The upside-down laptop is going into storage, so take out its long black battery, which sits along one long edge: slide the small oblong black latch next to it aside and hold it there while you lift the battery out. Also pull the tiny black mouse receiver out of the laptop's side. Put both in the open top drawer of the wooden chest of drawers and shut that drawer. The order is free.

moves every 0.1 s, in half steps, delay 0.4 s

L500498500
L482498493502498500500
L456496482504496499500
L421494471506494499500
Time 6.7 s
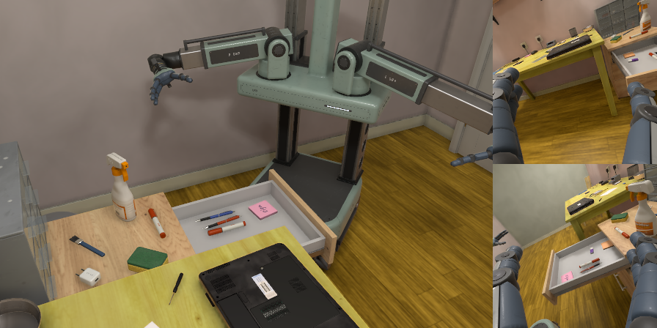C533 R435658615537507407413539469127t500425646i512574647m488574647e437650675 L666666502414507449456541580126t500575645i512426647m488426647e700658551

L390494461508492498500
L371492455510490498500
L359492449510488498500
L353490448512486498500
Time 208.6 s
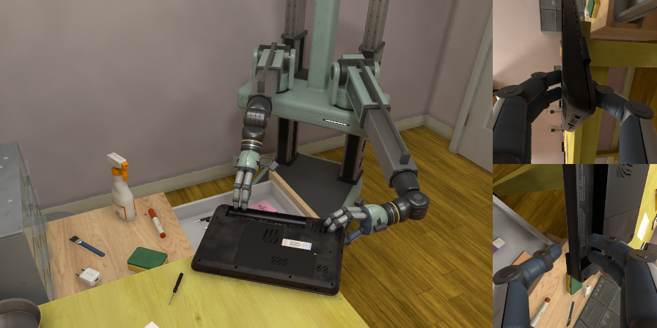C533 R499684479484571431484429431032t500475645i512524647m488524646e512641546 L555686456405512471511599504025t500521645i512479646m488479646e612675498

hold
hold
hold
R499498504
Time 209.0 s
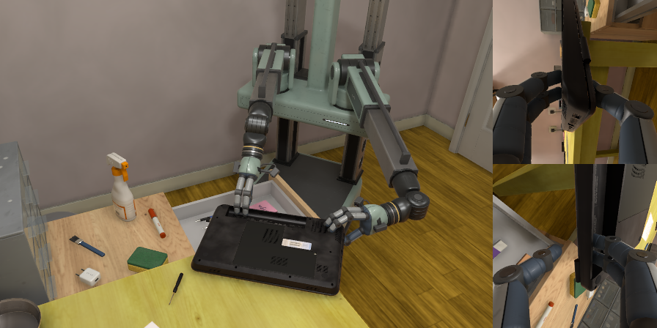C533 R499688479484570431484429431032t500475645i512524647m488524646e512645546 L555686456405512471511599504025t500521645i512479646m488479646e612675498

R502498508
R507498515500502500500 L500498498
R514496520502506500500 L503498493500496498500
R526496525502510500500 L506498489500494498500
R536496527502516500500i500498499 L509498484500490498500
R543496530502518500500m500497500 L510498480500488500500
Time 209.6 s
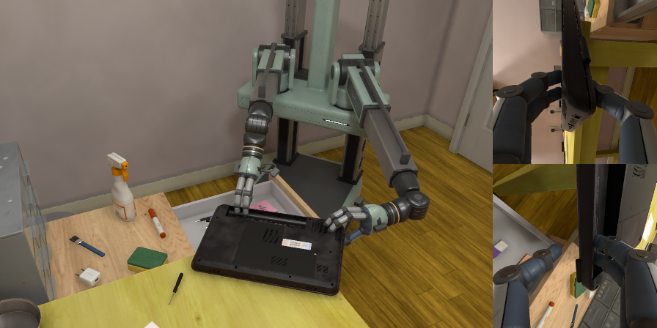C533 R499688480484570431484429431032t500475645i512524647m488524646e512646547 L555686456405512471511599504025t500521645i512479646m488479646e612675498

R547496531502520500500 L512498477500486500500
R549496529502522500500i500496498 L508498478500486500500
R551496529502522500500m500496499 L507498476502484498500
R550496527504522499500i500495499 L505498476502484498500
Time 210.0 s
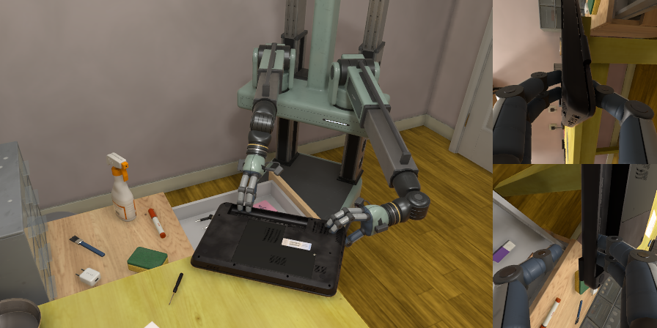C533 R502688483481571433480430432034t500475645i512526647m488526647e517645549 L556686455406512469511599504025t500521645i512480646m488479646e613675498

R550496525504522497500i500495499 L504498477502484498500
R549496523502522498500i500494499m500497499 L500498478500484500500
R549496521502522498500 L498498478500484500500
R551496518502520500500 L498498478500484500500
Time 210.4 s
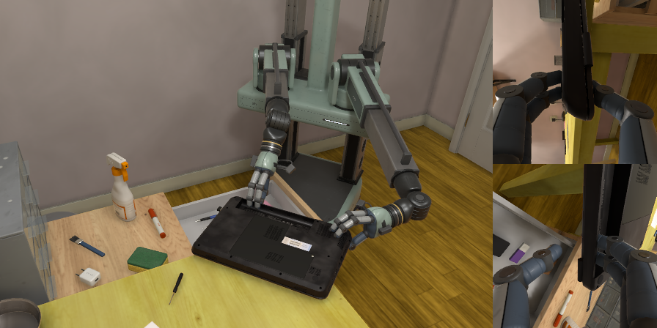C533 R509688487473572436472431433034t500475645i512526647m488525647e527645551 L558686451408512463511599504024t500521645i512480645m488479646e613675498

R552496516504520499500i500494498 L496498478502484498500
R552496514504522499500i500494498 L494498479502484498500i500528489
R552496514502522498500 L491498477502484498500
R551496512502522498500i500493498 L489498478502484498500
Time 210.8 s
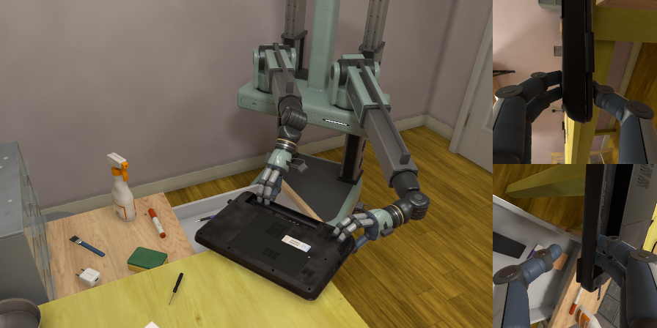C533 R517688491466574441463432436033t500475645i512526647m488524647e536644552 L559686447411511456510599505024t500521645i512480645m488479646e612675499

R551496510502522498500 L488498480502484498500
R551496508502520498500m500501500 L486498480502484498500
R548496505502520498500 L484498483500484500500
R537496503502518498500i500493498 L485498485500484500500
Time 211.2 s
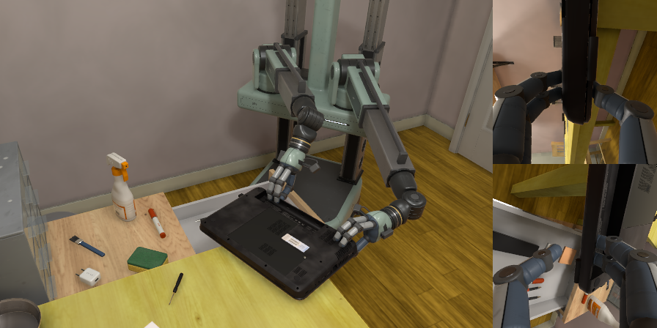C533 R525687493460575447455434440032t500475645i512525647m488523646e546643550 L559686443415512449510599506024t500521645i512480645m488479646e610675499

R527492501502514498500 L487498486502486500500
R515484501504508497500i500493498
R504472501505504495500 L491498496
R498458502507502493500 Lm500532484
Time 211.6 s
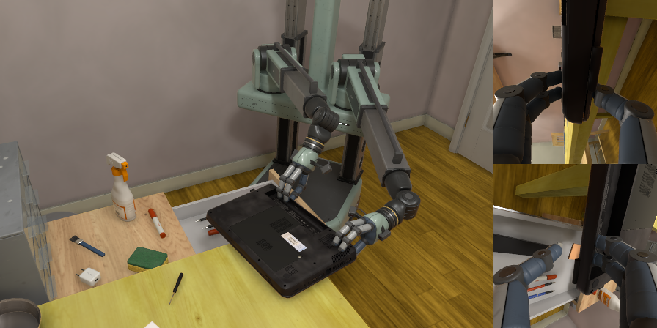C533 R532687494455576453448435445032t500475645i512525647m488523646e555642548 L557686439419512443510599507024t500521645i512480645m488479646e607675499

R499446504508500490500
R497446507508500490500
R497452507508500490500i500503500
R499468504i500505501 L496498501
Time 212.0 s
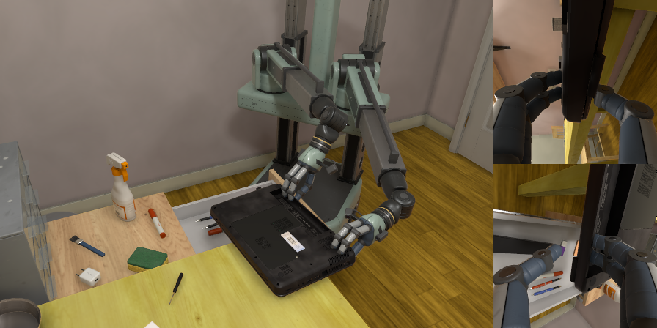C533 R535686494454577457443437447031t500475645i512524647m488523646e558640545 L556686437422512439509599508024t500521645i512480645m488479646e604675500

R498480502
Ri500503501
hold
hold
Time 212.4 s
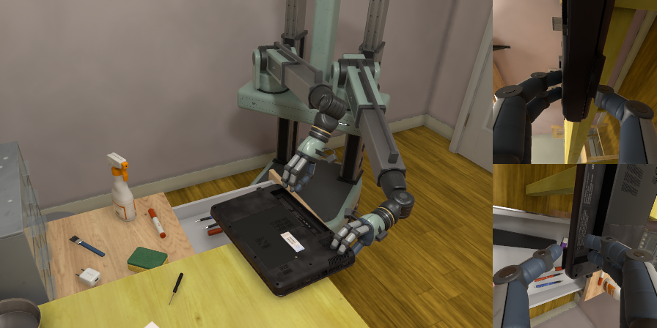C533 R535679495457581460440441445029t500475645i512518645m488523646e556631544 L556686437422512438509599508024t500521645i512480645m488479646e604675500

R491490508502508491500t500504500i500496500m500496500
R482480514502518481500
R470472522502530471500t500501500i500500501m500500501
R462472526503536465500t500509497i500493498m500493498 L498498502i500527490
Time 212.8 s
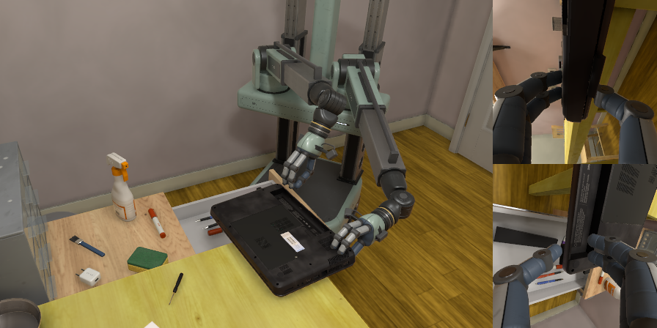C533 R535676495459583462439444444031t500475645i512523646m488523646e556629543 L556686437422512438509599508024t500521645i512480645m488479646e604675500

R452480526505538462500t500501500i500500501m500499500
R444492526505538462500t500510497i500492498m500492498
R435502523503538463500t500498501i500501500m500501500
R431512522503538463500i500501501m500501501
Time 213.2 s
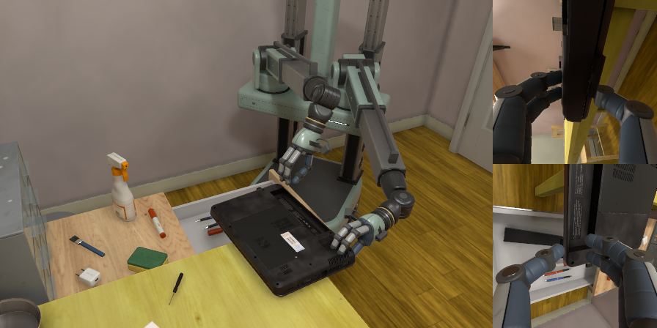C533 R532673498464587467428451451026t500478645i512521646m488521647e552625542 L556686437422512439509599508024t500521645i512480645m488479646e604675500

R429516522505538464500t500495502i500503501
R431518522505536464500m500502501
R438516518506532468500
R448512517503526473500
